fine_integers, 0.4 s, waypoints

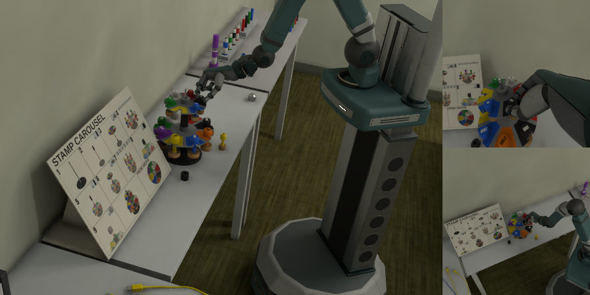R 571 -75 218, 59 40 -70, 56 -83 0, 8, tips 15 30 124, 15 62 125, 7 45 63. Base. Camera 1074 1407 1071, -31 -77 -55, -95 31 9
57052,-7480,21750,-25849,-7918,-10858,779,1533,3029,12384,1541,6157,12511,671,4458,6327,0,0,0

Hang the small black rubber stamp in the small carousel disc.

57065,-7466,21835,-25844,-7924,-10859,787,1526,2913,12385,1538,6264,12517,668,4464,6324,-8,0,0
